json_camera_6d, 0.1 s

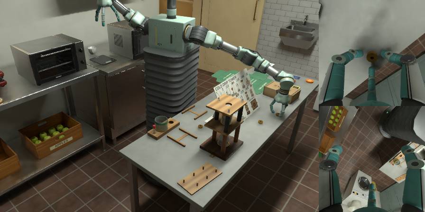R -330 -531 1683, 1 86 51, 84 27 -47, 142, tips 0 -82 147, 71 41 147, -71 41 147. L 808 44 1834, 0 86 51, 89 -24 40, 50, tips 0 33 146, 28 -16 147, -29 -17 146. Base. Camera 1001, -1 -86 -51
{"right": {"position": [-0.330, -0.531, 1.683], "rotation": [0.539, -0.431, 0.724, 0.842, 0.268, -0.468], "gripper": 0.142, "thumb": [0.000, -0.082, 0.147], "index": [0.071, 0.041, 0.147], "middle": [-0.071, 0.041, 0.147]}, "left": {"position": [0.808, 0.044, 1.834], "rotation": [-0.463, -0.447, 0.765, 0.887, -0.235, 0.398], "gripper": 0.050, "thumb": [0.000, 0.033, 0.146], "index": [0.028, -0.016, 0.147], "middle": [-0.029, -0.017, 0.146]}, "base": [0.000, 0.000, 0.000]}

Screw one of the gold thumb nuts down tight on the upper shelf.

{"right": {"position": [-0.330, -0.531, 1.683], "rotation": [0.539, -0.431, 0.723, 0.842, 0.267, -0.468], "gripper": 0.142, "thumb": [0.000, -0.082, 0.147], "index": [0.071, 0.041, 0.147], "middle": [-0.071, 0.041, 0.147]}, "left": {"position": [0.809, 0.053, 1.839], "rotation": [-0.463, -0.448, 0.765, 0.887, -0.236, 0.398], "gripper": 0.041, "thumb": [0.000, 0.029, 0.146], "index": [0.023, -0.013, 0.147], "middle": [-0.025, -0.015, 0.146]}, "base": [0.000, 0.000, 0.000]}
